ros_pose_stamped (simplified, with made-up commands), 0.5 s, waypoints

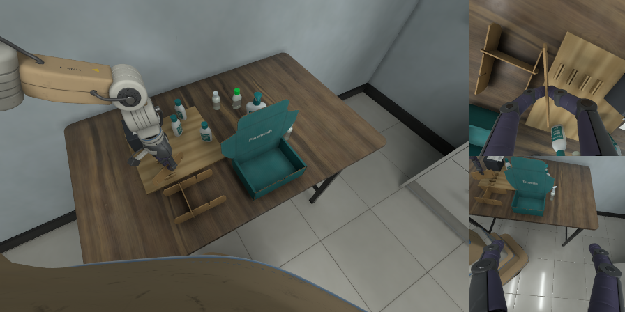R 271 -391 413, 52 44 -73, 69 -72 6, 126, tips 0 -74 146, 0 74 147. L 379 293 131, 0 0 -100, 39 92 0, 0, tips 0 7 145, 0 -6 145. Base. Head 12 57. Camera 83 13 731, 53 11 -84, 20 -98 0
right_pose: {position: {x: 0.2711, y: -0.3910, z: 0.4132}, orientation: {x: -0.860, y: -0.356, z: -0.349, w: 0.111}}
right_gripper: {position: 0.1261}
right_thumb: {thumb_x: 0.0000, thumb_y: -0.0744, thumb_z: 0.1461}
right_index: {index_x: 0.0000, index_y: 0.0736, index_z: 0.1467}
left_pose: {position: {x: 0.3795, y: 0.2927, z: 0.1311}, orientation: {x: 0.201, y: 0.980, z: 0.001, w: 0.001}}
left_gripper: {position: 0.0000}
left_thumb: {thumb_x: 0.0000, thumb_y: 0.0065, thumb_z: 0.1447}
left_index: {index_x: 0.0000, index_y: -0.0061, index_z: 0.1455}
base: {forward: 0.0000, left: 0.0000, turn_left: 0.000}
head: {pan: 0.201, tilt: 0.999}

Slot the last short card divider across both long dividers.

right_pose: {position: {x: 0.2710, y: -0.3909, z: 0.4133}, orientation: {x: -0.860, y: -0.356, z: -0.350, w: 0.110}}
left_pose: {position: {x: 0.3597, y: 0.2426, z: 0.1507}, orientation: {x: -0.047, y: 0.999, z: 0.002, w: -0.001}}
left_gripper: {position: 0.0004}
left_thumb: {thumb_x: 0.0000, thumb_y: -0.0170, thumb_z: 0.1300}
left_index: {index_x: 0.0000, index_y: 0.0296, index_z: 0.1202}
